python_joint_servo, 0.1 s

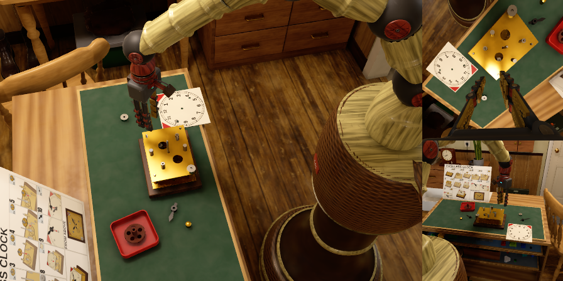R joints 8 34 28 71 1 48 19, 703 -92 160, 0 1 -100, 47 88 1, 37. Torso joints 385. Base. Camera 556 718 1220, -3 -57 -82, -100 1 3
arm.servo_j([0.143, 0.594, 0.487, 1.233, 0.020, 0.829, 0.337])
arm.gripper.move(0.037)
torso.move(0.385)
base.move(0.000, 0.000, 0.000)

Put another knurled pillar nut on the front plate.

arm.servo_j([0.181, 0.717, 0.451, 1.116, 0.009, 0.846, -0.034])
